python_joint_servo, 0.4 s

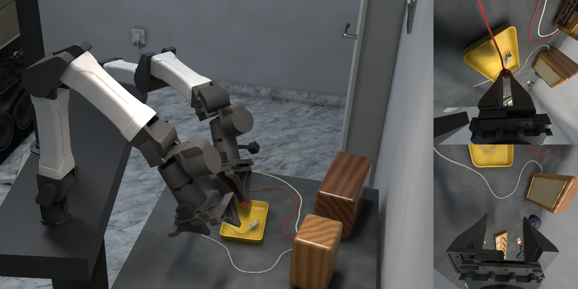R joints -18 2 124 23 89 87, 443 -376 117, 50 -15 -86, 83 -22 52, 75. L joints 49 74 20 47 77 -60, 491 -202 62, 23 -61 -76, 85 -25 46, 14. Camera 466 -1418 958, -3 85 -52, 100 5 2
right.servo_j([-0.314, 0.040, 2.164, 0.394, 1.559, 1.525])
right.gripper.move(0.075)
left.servo_j([0.860, 1.299, 0.353, 0.817, 1.345, -1.055])
left.gripper.move(0.014)

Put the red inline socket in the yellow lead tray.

left.servo_j([0.860, 1.307, 0.356, 0.815, 1.345, -1.056])
left.gripper.move(0.004)
